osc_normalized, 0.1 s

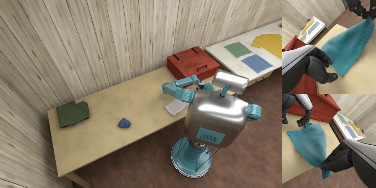R 372 -43 905, -1 -1 -100, 97 -23 0, 1, tips 13 36 126, 17 51 126, 5 51 126. L 469 119 875, 0 0 -100, -73 68 0, 31, tips 15 -24 125, 21 -70 125, 4 -70 125. Base. Camera -821 256 2299, 57 24 -78, 34 -94 -4

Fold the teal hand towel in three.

[0.000, 0.000, 0.000, 0.000, 0.000, 0.000, 1.00, 0.000, 0.000, 0.000, 0.000, 0.000, 0.000, 0.000, 0.000, 0.000, 0.005, -0.037, -0.029, -0.001, 0.000, 0.039, 0.35, 0.000, 0.000, 0.000, 0.000, 0.000, 0.000, 0.000, 0.000, 0.000, 0.000, 0.000, 0.000]
